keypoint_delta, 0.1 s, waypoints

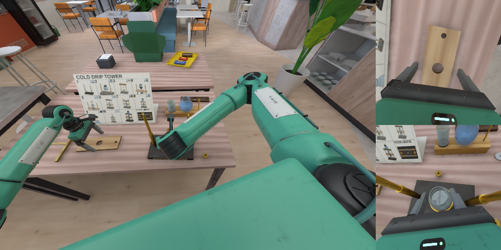R -85 499 340, -17 74 65, 97 0 26, 59. L -483 567 364, 21 98 1, 8 -1 -100, 103. Base. Camera 1362, 0 77 64, 100 0 0

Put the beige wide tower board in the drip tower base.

R499499500502501500502500500 L500514500504501502504500501 B500500500
